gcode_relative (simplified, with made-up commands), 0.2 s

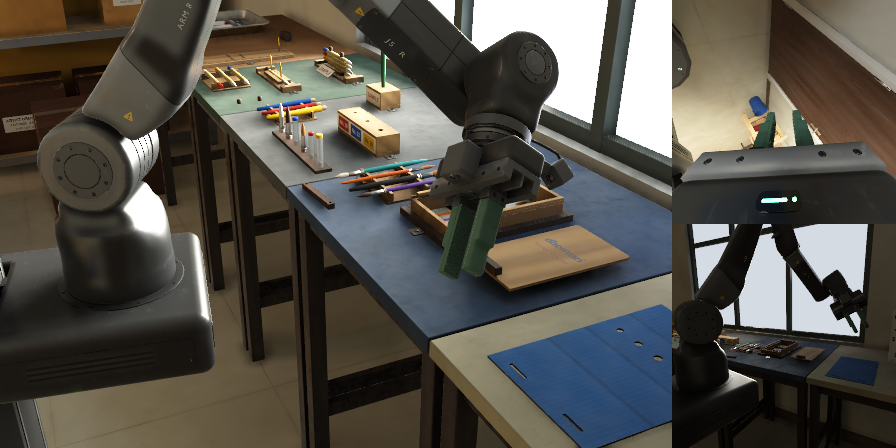R 412 -333 259, -47 -62 -64, 38 -79 49, 24. Base. Camera 158 -925 617, 19 88 -44, 97 -22 -2

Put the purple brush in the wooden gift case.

G91 G1 X41.2 Y36.8 Z-3.0 A0.3 B-5.0 C-0.1 S23.9
